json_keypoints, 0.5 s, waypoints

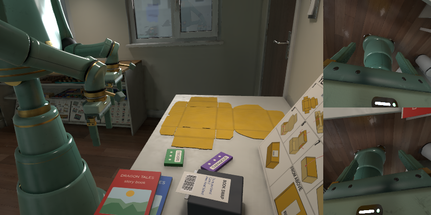R 368 -183 97, 0 0 -100, 0 -100 0, 110. L 337 89 127, 0 0 -100, 0 -100 0, 110. Base. Camera 656 -821 440, -12 92 -37, 99 11 -6
{"right": {"points": [368.4, -183.4, 217.1, 368.2, -118.3, 97.2, 368.2, -248.3, 97.1]}, "left": {"points": [336.6, 89.2, 247.0, 336.6, 24.4, 127.0, 336.6, 154.4, 127.1]}, "base": [0.0, 0.0, 0.000]}

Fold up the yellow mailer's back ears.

{"right": {"points": [368.3, -183.5, 217.3, 368.1, -118.5, 97.3, 368.2, -248.5, 97.3]}, "left": {"points": [336.6, 89.2, 246.2, 336.6, 24.3, 126.2, 336.5, 154.3, 126.3]}, "base": [18.2, 52.7, -0.030]}
